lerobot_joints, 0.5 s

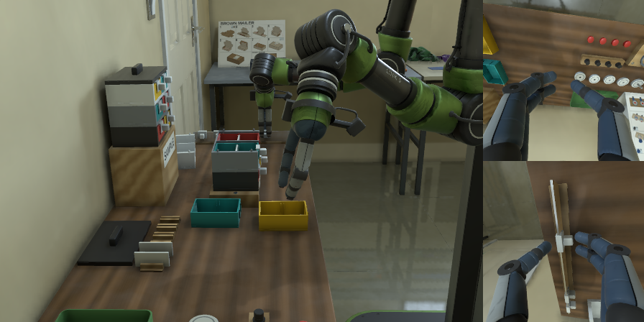R joints 15 3 91 -47 -81 -103, 466 -426 50, 0 -14 -99, 0 99 -14, 36, tips 0 -27 146, 12 26 147, -12 26 146. L joints 26 -5 130 -30 -93 -119, 412 423 216, 25 0 -97, -2 100 -1, 21, tips 0 20 145, 12 -19 147, -12 -19 147. Torso joints 667. Base. Camera 440 1188 542, 6 -94 -35, -100 -6 -3
{"right_j1.pos": 15.1, "right_j2.pos": 2.6, "right_j3.pos": 91.3, "right_j4.pos": -46.6, "right_j5.pos": -81.5, "right_j6.pos": -103.3, "right_grip.pos": 28, "right_thumb_x.pos": 0.0, "right_thumb_y.pos": -27.0, "right_thumb_z.pos": 145.7, "right_index_x.pos": 11.5, "right_index_y.pos": 25.6, "right_index_z.pos": 146.7, "right_middle_x.pos": -11.5, "right_middle_y.pos": 26.0, "right_middle_z.pos": 146.4, "left_j1.pos": 25.6, "left_j2.pos": -5.5, "left_j3.pos": 129.8, "left_j4.pos": -30.0, "left_j5.pos": -93.3, "left_j6.pos": -119.5, "left_grip.pos": 17, "left_thumb_x.pos": 0.0, "left_thumb_y.pos": 19.8, "left_thumb_z.pos": 145.3, "left_index_x.pos": 11.5, "left_index_y.pos": -18.8, "left_index_z.pos": 146.6, "left_middle_x.pos": -11.5, "left_middle_y.pos": -18.8, "left_middle_z.pos": 146.7, "t1.pos": 666.7, "forward.pos": 0.0, "left.pos": 0.0, "turn_left.pos": 0.0}

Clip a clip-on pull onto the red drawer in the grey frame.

{"right_j1.pos": 15.1, "right_j2.pos": 2.6, "right_j3.pos": 90.0, "right_j4.pos": -46.8, "right_j5.pos": -80.5, "right_j6.pos": -102.3, "right_grip.pos": 24, "right_thumb_x.pos": 0.0, "right_thumb_y.pos": -22.1, "right_thumb_z.pos": 145.7, "right_index_x.pos": 11.5, "right_index_y.pos": 21.6, "right_index_z.pos": 146.7, "right_middle_x.pos": -11.5, "right_middle_y.pos": 22.0, "right_middle_z.pos": 146.4, "left_j1.pos": 25.6, "left_j2.pos": -5.5, "left_j3.pos": 129.8, "left_j4.pos": -30.0, "left_j5.pos": -93.3, "left_j6.pos": -119.5, "left_grip.pos": 17, "left_thumb_x.pos": 0.0, "left_thumb_y.pos": 19.6, "left_thumb_z.pos": 144.7, "left_index_x.pos": 11.5, "left_index_y.pos": -18.2, "left_index_z.pos": 146.4, "left_middle_x.pos": -11.5, "left_middle_y.pos": -18.9, "left_middle_z.pos": 146.7, "t1.pos": 666.8, "forward.pos": 0.0, "left.pos": -0.1, "turn_left.pos": 0.0}
